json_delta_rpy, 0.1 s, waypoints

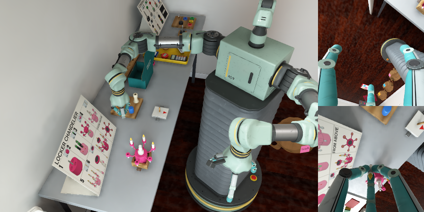R 531 -377 214, -1 1 -100, -51 86 1, 8, tips 0 -12 146, 9 5 146, -12 6 146. L 556 258 402, 0 0 -100, 0 -100 0, 142, tips 0 82 147, 71 -41 147, -71 -41 147. Base. Camera 1043 420 1236, -48 -50 -72, -70 71 -2

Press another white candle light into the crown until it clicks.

{"right": {"position": {"x": 53.7, "y": 68.4, "z": -27.8}, "rotation": {"roll": -0.2, "pitch": -0.3, "yaw": -1.8}, "grip": 0.00, "thumb": {"thumb_x": 0.0, "thumb_y": 7.0, "thumb_z": -3.0}, "index": {"index_x": -9.0, "index_y": -4.0, "index_z": -5.0}, "middle": {"middle_x": 8.2, "middle_y": -4.2, "middle_z": -4.4}}, "left": {"position": {"x": 0.1, "y": 0.3, "z": 0.5}, "rotation": {"roll": -0.1, "pitch": -0.1, "yaw": 0.0}}, "base": {"forward": 0.2, "left": 0.2, "turn_left": 0.0}}
